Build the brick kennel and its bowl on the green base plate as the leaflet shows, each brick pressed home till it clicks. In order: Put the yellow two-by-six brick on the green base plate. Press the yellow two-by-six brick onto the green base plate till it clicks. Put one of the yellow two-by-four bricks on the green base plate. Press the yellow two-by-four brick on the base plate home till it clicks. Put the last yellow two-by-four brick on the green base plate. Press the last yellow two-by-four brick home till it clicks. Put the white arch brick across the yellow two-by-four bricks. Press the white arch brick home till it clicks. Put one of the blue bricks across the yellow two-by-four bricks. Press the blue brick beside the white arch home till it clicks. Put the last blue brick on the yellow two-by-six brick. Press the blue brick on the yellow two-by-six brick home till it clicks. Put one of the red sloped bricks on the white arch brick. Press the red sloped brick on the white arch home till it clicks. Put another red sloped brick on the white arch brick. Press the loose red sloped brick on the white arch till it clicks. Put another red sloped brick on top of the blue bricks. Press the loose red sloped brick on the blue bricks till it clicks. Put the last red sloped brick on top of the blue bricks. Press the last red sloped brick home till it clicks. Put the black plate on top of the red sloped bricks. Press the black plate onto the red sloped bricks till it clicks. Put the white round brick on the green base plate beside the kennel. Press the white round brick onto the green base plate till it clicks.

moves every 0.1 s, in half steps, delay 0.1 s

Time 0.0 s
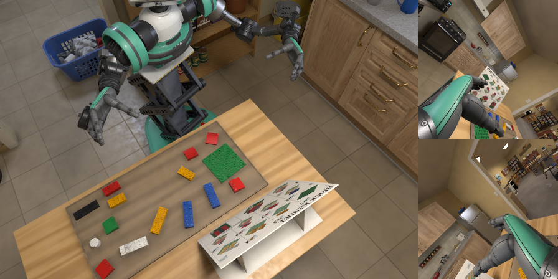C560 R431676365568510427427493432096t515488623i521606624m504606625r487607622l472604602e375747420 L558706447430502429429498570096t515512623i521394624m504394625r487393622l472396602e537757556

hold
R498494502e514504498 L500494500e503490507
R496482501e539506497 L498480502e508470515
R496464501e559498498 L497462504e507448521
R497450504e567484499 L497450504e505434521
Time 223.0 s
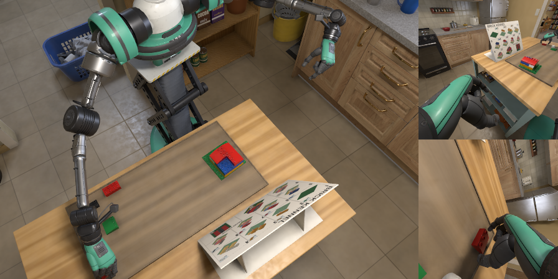C560 R402775288466589470573505432038t515511624i515584625m506543574r490541566l479539559e382716398 L594739471444582488479500598038t515490624i515416625m506457574r490460566l479461559e554708553

R502510500i500495500
R500504500t500503500i500495500
Rt500503500i500495500
Rt501503500i500495500
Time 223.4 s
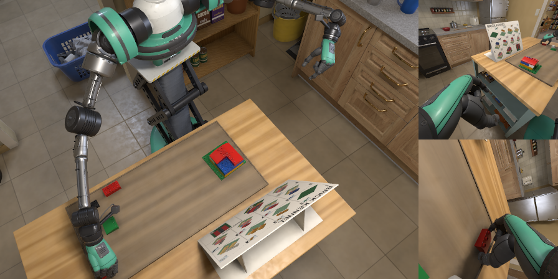C560 R403776288466589470573505432031t515515624i515577625m506543574r490541566l479539559e383716398 L594739471444582488479500598038t515490624i515416625m506457574r490460566l479461559e554708553

Rt501504500i500495500
Rt500501500i500499500
R500496502t500506499i501494499m500500499r500500499l500500499
R502476502t500511498i501490498m500500497r500500497l501500497
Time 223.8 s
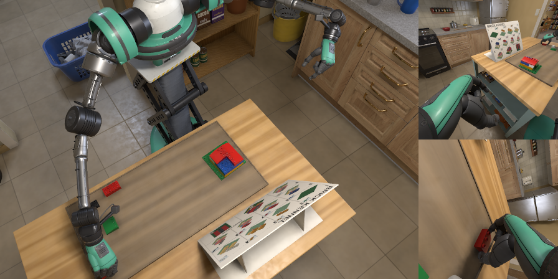C560 R403776288466589470573505432029t515516624i515575625m506543574r490541566l479539559e383716398 L594739471444582488479500598038t515490624i515416625m506457574r490460566l479461559e554708553

R510452508t500513498i501488498
R533436526500502502500t501513498i501487498m500500497r500500497
R556434549m500500497r500500497l501500498
R573444563502502502500t501513498m500500497l501500498
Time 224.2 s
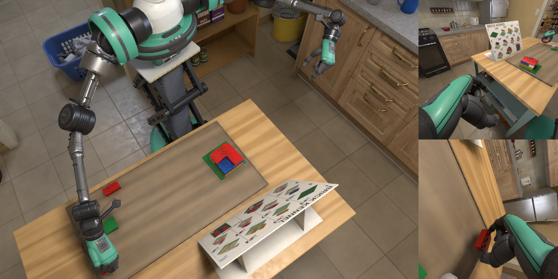C560 R409765293465589470573506432027t515517624i515574625m506543570r490541562l479539556e375714400 L594739470444582488479500598038t515490624i515416625m506457574r490460566l479461559e554708553

R581456570504504502500m500500497r500500497l500500498
R585466572504504502500m500500497r500500497l500500498
R587472572504504502500
R589478572504504502500m500500497r500501497l500501498
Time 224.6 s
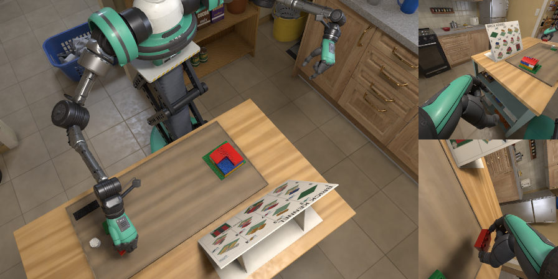C560 R425757308463589472571508430027t515517624i515575625m506544567r490540559l479539554e372714402 L594739471444582488479500598038t515490624i515416625m506457574r490460566l479461559e554708553

R589480572504504502500
R589482572502504500500
R589486574502506500500m500501498r499501499l500501499
R589488574504504502500
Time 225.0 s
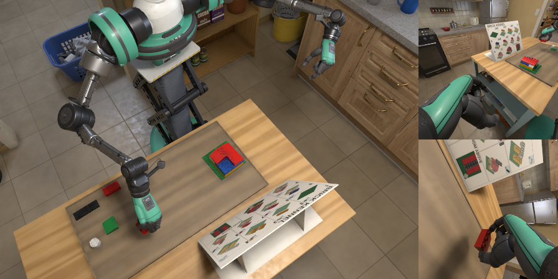C560 R444753323461589475568509428027t515517624i515575625m506544564r490541557l479540552e378718401 L594739471444582488479500598038t515490624i515416625m506457574r490460566l479461559e554708553

R589490574504504502500
R591492574504504502500m500501499r500501499l500501499
R589494574502504502500
R589496574502504502500
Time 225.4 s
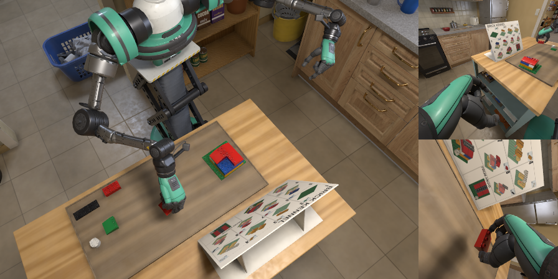C560 R462751339459589478566512426028t515517624i515575625m506545563r490542556l478542551e390724400 L594739471444582488479500598038t515490624i515416625m506457574r490460566l479461559e554708553

R589498574504504502500e574516497
R589498572504504502500
R589500572502504502500
R589504574502504502500
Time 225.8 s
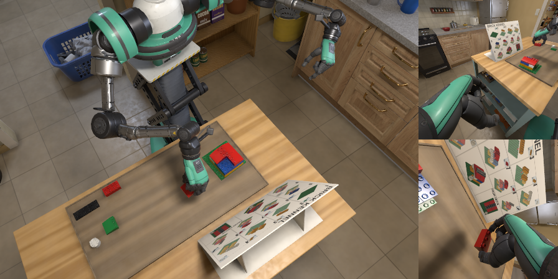C560 R481751354457588480564514424028t515517624i515575625m506545562r490543556l478542551e406727401 L594739471444582488479500598038t515490624i515416625m506457574r490460566l479461559e554708553

R589506574504504502500
R589510574504504502500
R587514572502504502500
R579524566
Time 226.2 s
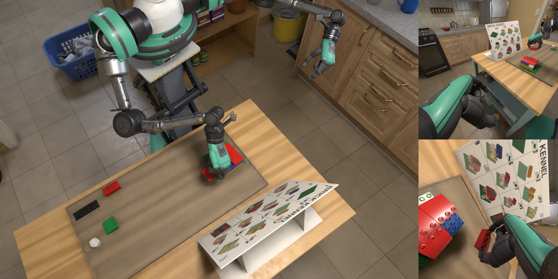C560 R499753370455588483561517423028t515517624i515575625m506545562r490543556l478542551e424729405 L594739471444582488479500598038t515490624i515416625m506457574r490460566l479461559e554708553

R566532555502502500500
R538536534
R515534513
R502522502
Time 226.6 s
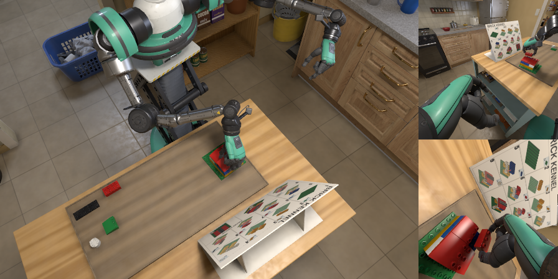C560 R508759378454588485560518422028t515517624i515575625m506545562r490543556l478542551e432730410 L594739471444582488479500598038t515490624i515416625m506457574r490460566l479461559e554708553

R498508500
R498500500
hold
hold
R502504502510500506500
